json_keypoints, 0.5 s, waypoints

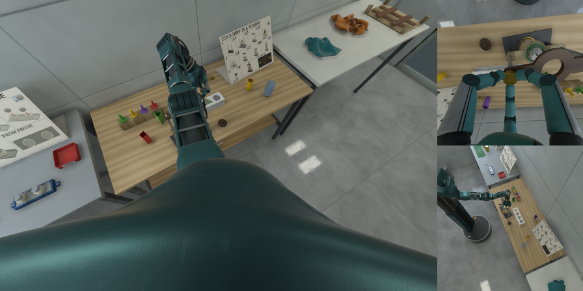R 623 131 292, 0 0 -100, 2 100 0, 22, tips 0 -19 152, 17 10 151, -16 9 151. Base. Camera 92 3 882, 43 2 -90, 6 -100 0
{"arm": {"points": [623.0, 131.6, 411.7, 622.5, 110.0, 291.8, 623.3, 152.3, 291.6], "thumb": [0.0, -19.5, 151.9], "index": [17.3, 10.0, 151.3], "middle": [-16.4, 9.4, 151.4]}, "base": [0.0, 0.0, 0.000]}

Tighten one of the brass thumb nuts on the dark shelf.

{"arm": {"points": [623.1, 131.2, 412.1, 625.6, 106.3, 292.0, 620.3, 156.2, 292.1], "thumb": [0.0, -24.4, 152.3], "index": [21.2, 12.3, 151.7], "middle": [-20.0, 11.6, 151.4]}, "base": [-0.3, 0.0, 0.000]}
